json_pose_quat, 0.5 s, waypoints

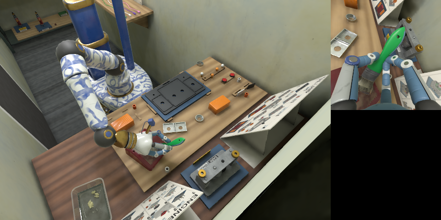R 600 -69 881, 44 72 -54, 83 -55 -5, 9, tips 0 -24 146, 4 5 145, -6 4 144. Base. Camera 882 -289 1574, -49 37 -79, 63 78 -2
{"arm": {"position": [0.600, -0.069, 0.881], "rotation": [0.248, -0.779, -0.405, -0.410], "gripper": 0.009, "thumb": [0.000, -0.024, 0.146], "index": [0.004, 0.005, 0.145], "middle": [-0.006, 0.004, 0.144]}, "base": [0.000, 0.000, 0.000]}

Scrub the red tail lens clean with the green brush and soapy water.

{"arm": {"position": [0.628, -0.091, 0.891], "rotation": [0.251, -0.771, -0.401, -0.426], "gripper": 0.039, "thumb": [0.000, 0.011, 0.124], "index": [-0.032, -0.019, 0.103], "middle": [0.030, -0.017, 0.105]}}
